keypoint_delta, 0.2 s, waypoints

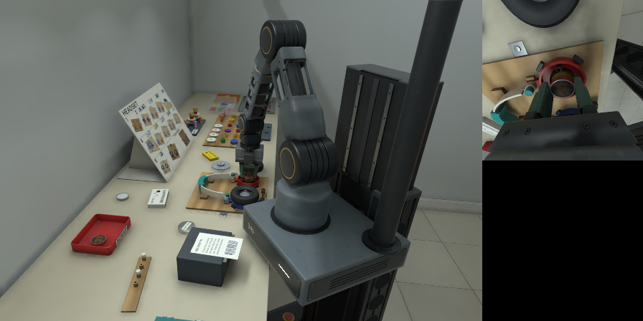R 44 578 1078, 0 100 -1, 99 0 -12, 38. Base. Camera 621, 1 44 90, 100 -3 0

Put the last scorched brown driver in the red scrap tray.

R487471491506501499495501501 B500500500
